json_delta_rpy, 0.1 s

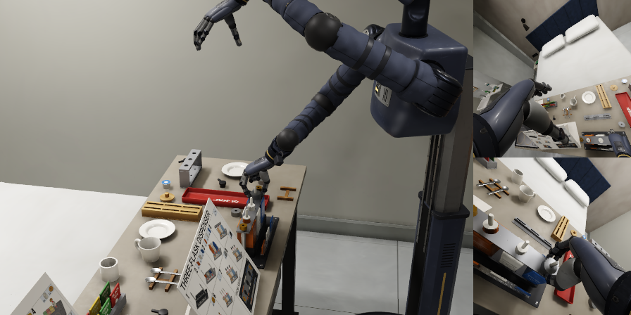R 478 -152 142, 0 1 -100, 96 -29 -1, 27, tips 9 26 124, 25 68 125, 6 68 124, -10 41 57, -21 41 52. L 590 -110 676, 0 0 -100, -100 0 0, 96, tips 15 12 123, 21 -106 124, 4 -106 125, -13 -107 122, -28 -104 102. Base. Camera 755 1642 1183, -11 -89 -45, -99 13 -2

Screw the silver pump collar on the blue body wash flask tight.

{"right": {"position": {"x": -0.1, "y": -0.4, "z": 0.0}, "rotation": {"roll": 0.0, "pitch": -0.2, "yaw": -5.8}, "grip": 0.13, "thumb": {"thumb_x": 1.1, "thumb_y": -0.2, "thumb_z": -0.9}, "index": {"index_x": -0.9, "index_y": -1.1, "index_z": -1.0}, "little": {"little_x": -0.3, "little_y": 0.9, "little_z": -0.6}}}
